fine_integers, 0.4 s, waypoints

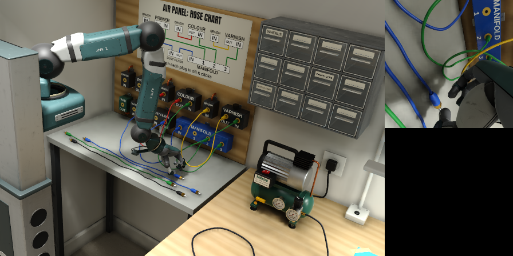R 413 -312 28, -2 -58 -81, 100 -3 0, 11, tips 17 29 106, 18 66 108, 6 43 75. Camera -746 -1068 897, 77 47 -43, 56 -82 10
41293,-31175,2773,18986,18418,-6104,1080,1725,2873,10610,1772,6588,10759,569,4319,7453

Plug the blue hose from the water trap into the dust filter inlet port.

41899,-31470,-10,18818,18407,-6167,1089,1794,2865,10612,1731,6508,10760,657,4338,7431
